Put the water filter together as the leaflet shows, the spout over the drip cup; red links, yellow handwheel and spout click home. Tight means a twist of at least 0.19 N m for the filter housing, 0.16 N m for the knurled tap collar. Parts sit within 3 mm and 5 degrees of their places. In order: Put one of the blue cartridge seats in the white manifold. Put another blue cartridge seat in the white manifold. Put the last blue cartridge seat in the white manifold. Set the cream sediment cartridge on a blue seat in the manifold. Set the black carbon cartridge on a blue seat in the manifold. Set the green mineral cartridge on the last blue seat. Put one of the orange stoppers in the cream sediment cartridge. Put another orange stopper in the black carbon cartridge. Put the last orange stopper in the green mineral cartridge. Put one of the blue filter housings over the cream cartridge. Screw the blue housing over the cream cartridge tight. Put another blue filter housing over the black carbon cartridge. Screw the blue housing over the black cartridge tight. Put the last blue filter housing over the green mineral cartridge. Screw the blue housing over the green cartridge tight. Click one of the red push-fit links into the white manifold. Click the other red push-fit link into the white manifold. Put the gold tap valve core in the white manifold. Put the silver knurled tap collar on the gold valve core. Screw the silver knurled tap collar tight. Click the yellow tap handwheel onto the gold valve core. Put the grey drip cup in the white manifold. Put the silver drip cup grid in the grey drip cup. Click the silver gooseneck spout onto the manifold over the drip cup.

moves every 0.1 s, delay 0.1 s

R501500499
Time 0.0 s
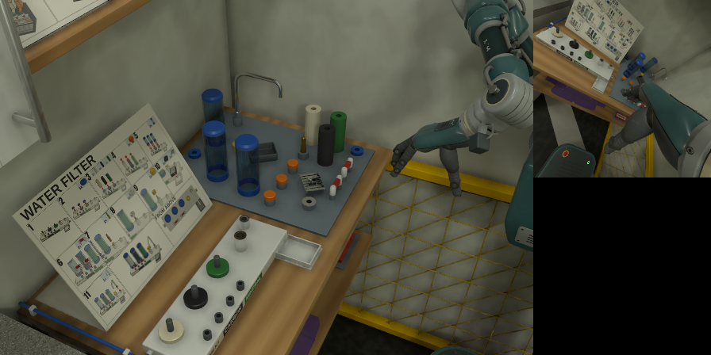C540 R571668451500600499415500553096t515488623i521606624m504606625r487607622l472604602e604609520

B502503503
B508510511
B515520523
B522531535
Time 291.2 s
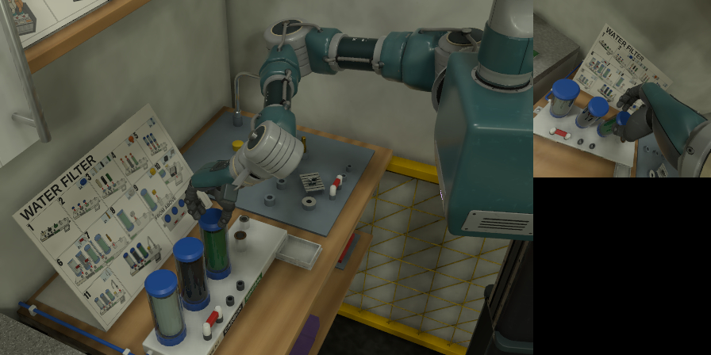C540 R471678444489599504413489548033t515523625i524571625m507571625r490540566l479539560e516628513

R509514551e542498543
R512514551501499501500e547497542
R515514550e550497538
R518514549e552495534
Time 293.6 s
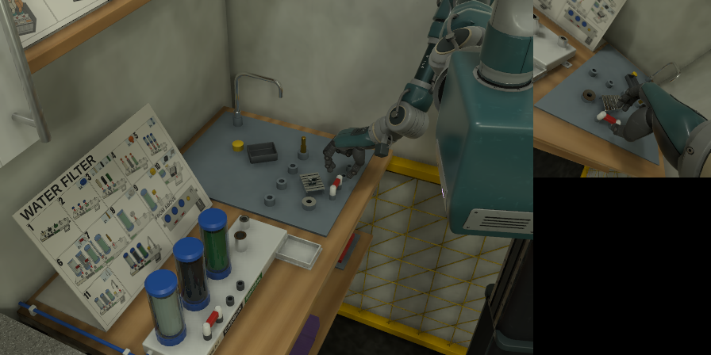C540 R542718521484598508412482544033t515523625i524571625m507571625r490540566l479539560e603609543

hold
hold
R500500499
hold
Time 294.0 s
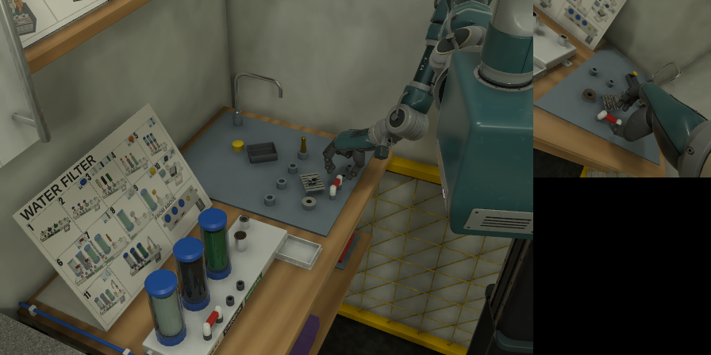C540 R542719522484598508412482544033t515523625i524571625m507571625r490540566l479539560e603609543

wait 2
R499507500t500508500i500495500m500495500
R497515501
R496518501t500507500i499495500m500495500
R497517500t500506500i499495500m500495500
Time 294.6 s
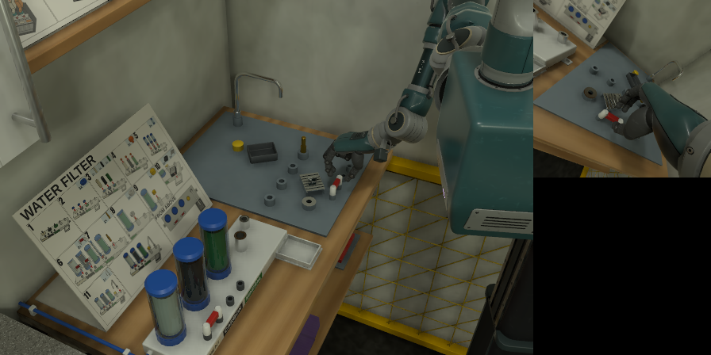C540 R541723522484598508412482544022t515530625i524566625m507566625r490540566l479539560e598612544

R498513500t500505500i500495500m500495500
R499509500500501500500t500505500i500495500m500495500
Rt500506500i500495500m500494500
R500501499t500502500i500495500m500494500
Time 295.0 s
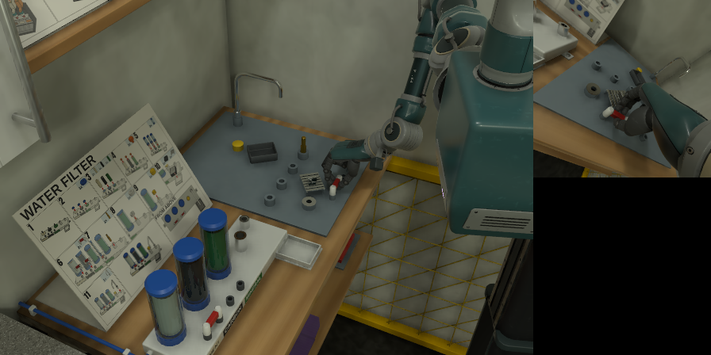C540 R540728523484598508412482545011t515535625i524561626m507561626r490540566l479539560e594616545

Rt500505498i500498499m499498499
Rt501514495i499495498m499495497r500501498l500501498
Rt502522491i498492496m499492495r500500497l500500497
Rt502522491i498490496m499490495l501500497
Ri498489496m499489495r500500497l501500497
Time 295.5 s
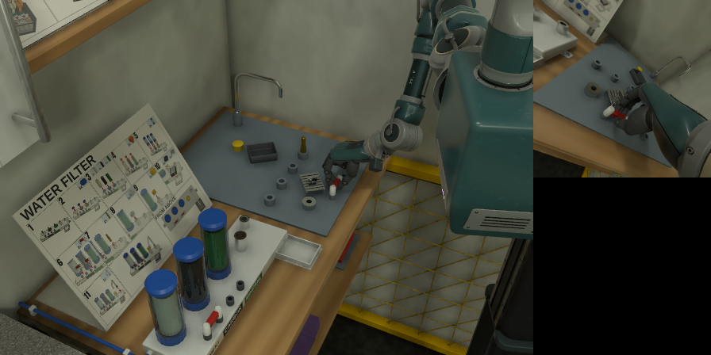C540 R540728523484598508412482545008t515537624i524559625m506560625r490540564l479539558e594616545

Rr500500497
Rr500500497l500500498
Rt503521492r500500497l500500498
hold
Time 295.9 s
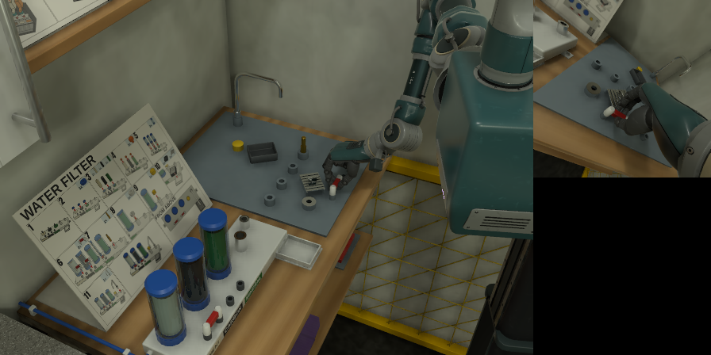C540 R540728523484598508412482545007t515537624i523559625m506559625r491540559l479539554e594616545

Rr499501497l500501498
R500498499
R500488499
R497477497r500501499l500501499
R484472490500500500500
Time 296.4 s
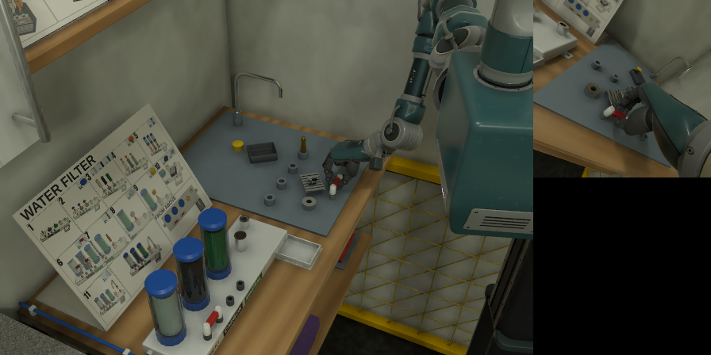C540 R540726523484598508412483545007t515537624i523559625m506559625r490541557l479540552e596614545

R470473482
R459476476499499499500r500501499l500501499
R454477473
R454477471
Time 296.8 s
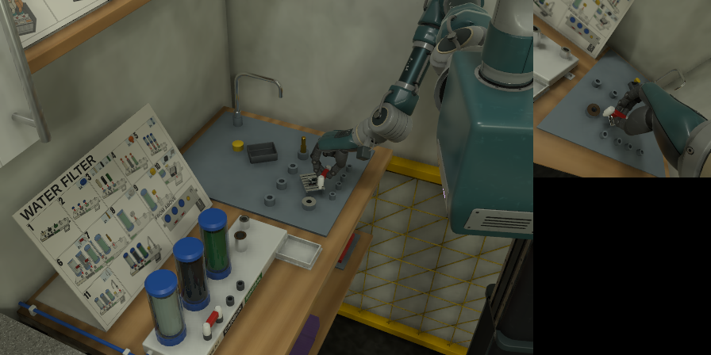C540 R527714515485599507412484545007t515537624i523559625m506559625r490542556l478542551e595614545

R456477470500500499500
R458477468
R460476466500499499500
R462476464500499499500
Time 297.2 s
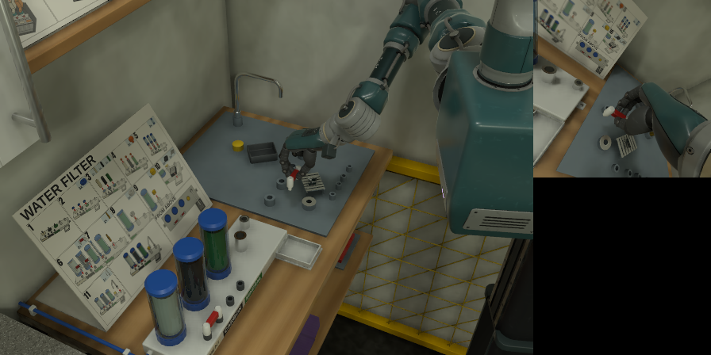C540 R509704502486599507412485545007t515537624i523559625m506559625r490542556l478542551e580622545

R464475462500500499500
R467475459500500499500
R471476457
R475476454500500499500
